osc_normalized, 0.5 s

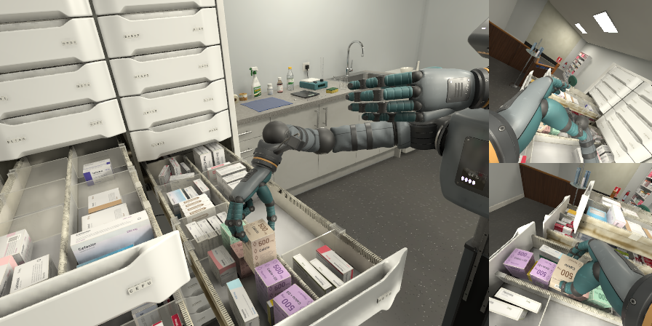R 591 -199 157, 6 38 -92, 100 -3 5, 53, tips 15 13 124, 24 81 125, 6 81 125, -9 40 57, -21 40 52. L 397 -94 443, 26 -95 -15, -96 -24 -15, 96, tips 15 12 123, 21 -106 124, 4 -106 125, -13 -107 122, -28 -104 102. Camera 817 248 561, -39 -81 -43, -88 47 -10

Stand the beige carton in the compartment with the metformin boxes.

[-0.480, -0.197, 0.152, 0.000, 0.000, 0.000, 0.21, 0.000, 0.000, 0.000, 0.000, 0.000, 0.000, 0.000, 0.000, 0.000, -0.003, 0.015, -0.008, -0.004, 0.010, -0.002, -0.005, -0.003, 0.001, 0.000, 0.000, 0.000, -1.00, 0.000, 0.000, 0.000, 0.000, 0.000, 0.000, 0.000, 0.000, 0.000, 0.000, 0.000, 0.000, 0.000, 0.000, 0.000]
